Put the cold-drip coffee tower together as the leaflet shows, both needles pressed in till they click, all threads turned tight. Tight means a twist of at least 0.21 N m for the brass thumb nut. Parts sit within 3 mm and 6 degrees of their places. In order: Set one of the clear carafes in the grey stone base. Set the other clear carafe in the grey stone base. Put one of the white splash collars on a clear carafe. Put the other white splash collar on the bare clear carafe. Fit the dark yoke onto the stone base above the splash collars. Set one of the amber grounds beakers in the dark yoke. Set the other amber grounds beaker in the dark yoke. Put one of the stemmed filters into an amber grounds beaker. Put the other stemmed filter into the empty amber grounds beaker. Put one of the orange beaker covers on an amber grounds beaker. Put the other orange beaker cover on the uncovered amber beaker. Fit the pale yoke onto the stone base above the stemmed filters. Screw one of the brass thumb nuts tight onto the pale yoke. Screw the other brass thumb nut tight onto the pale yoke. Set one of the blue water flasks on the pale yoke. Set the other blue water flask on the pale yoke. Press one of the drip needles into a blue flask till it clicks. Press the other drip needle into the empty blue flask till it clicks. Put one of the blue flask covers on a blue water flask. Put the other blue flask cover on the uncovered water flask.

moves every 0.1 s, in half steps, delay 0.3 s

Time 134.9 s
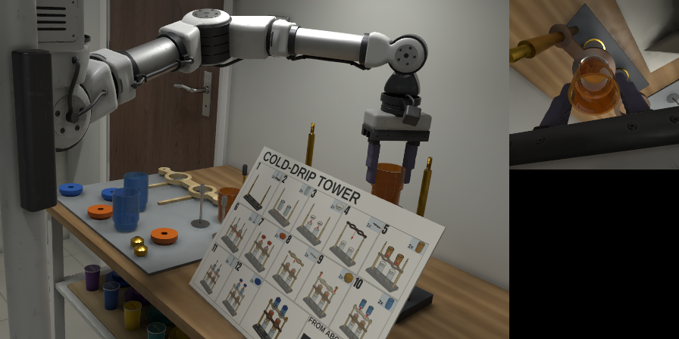C518 R569584491500600500402500479059e480526514

hold
hold
R500514500e501514504
R500530500
R500538500
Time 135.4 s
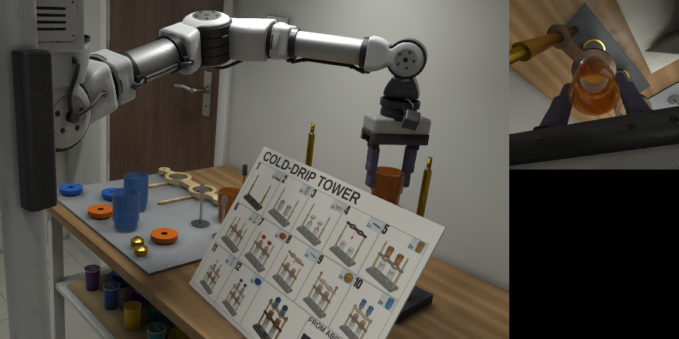C518 R569585491500600500402500479059e480526514

R500536502
R500528500
R500520500500500500516
hold
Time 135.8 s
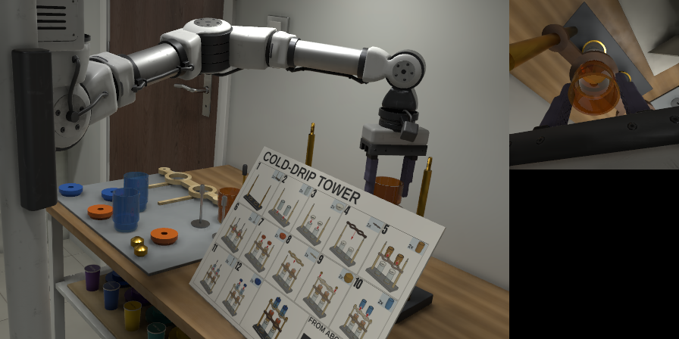C518 R569591491500600500402500479059e481530515

R500504500
hold
R500498500
R500482500
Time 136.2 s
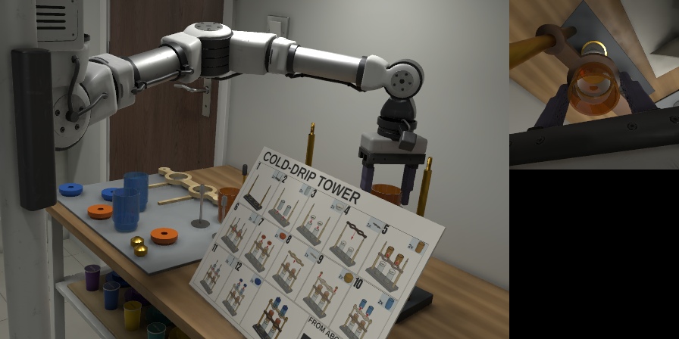C518 R569595491500600500402500479074e481531515

R500462500
R500434500
R499414504500502500500
R495406518500506500500
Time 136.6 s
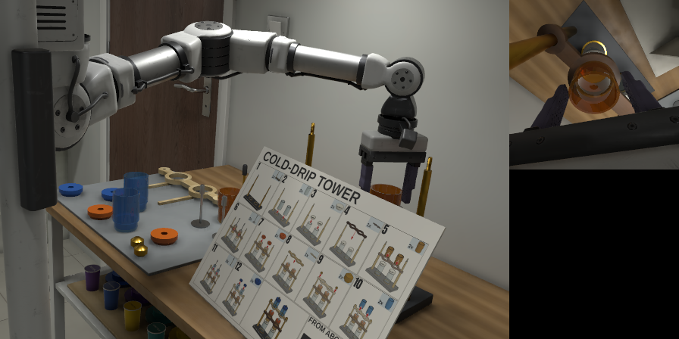C518 R569592491500600501402500479075e481531515

R493414533500510500500
R487444559500512500500
R484476579500512500500
R478508598500512500500
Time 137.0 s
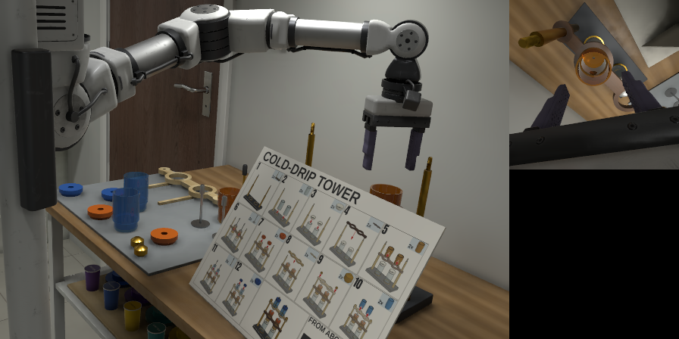C518 R568575493500600500402500482075e480524514

R473526605500512500500
R467536604500514500500
R461538601500514500500
R451538598500516500500
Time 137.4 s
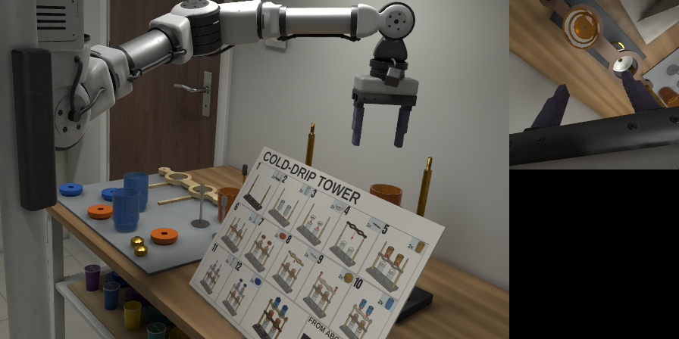C518 R565572510500600500400500491075e475522516

R444538595500516500500
R435538587500516500500
R428538580502516500500
R421538573502516500500
